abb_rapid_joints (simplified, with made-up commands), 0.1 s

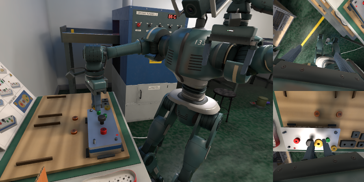R joints 75 34 -69 95 -102 103 -109, 483 -148 127, -1 0 -100, -23 -97 0, 26. L joints 122 56 -69 136 -42 106 -89, 215 192 334, 0 0 -100, 0 -100 0, 110. Torso joints 386. Base. Camera 772 347 444, -66 -63 -40, -71 70 6
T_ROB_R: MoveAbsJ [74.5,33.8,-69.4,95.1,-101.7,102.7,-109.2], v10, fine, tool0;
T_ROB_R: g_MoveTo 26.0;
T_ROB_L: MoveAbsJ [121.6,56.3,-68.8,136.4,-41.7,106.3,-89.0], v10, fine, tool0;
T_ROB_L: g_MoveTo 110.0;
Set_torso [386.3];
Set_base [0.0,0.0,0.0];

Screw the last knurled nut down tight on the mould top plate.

T_ROB_R: MoveAbsJ [77.3,24.4,-71.9,84.0,-103.0,100.8,-125.9], v500, fine, tool0;
T_ROB_R: g_MoveTo 0.3;
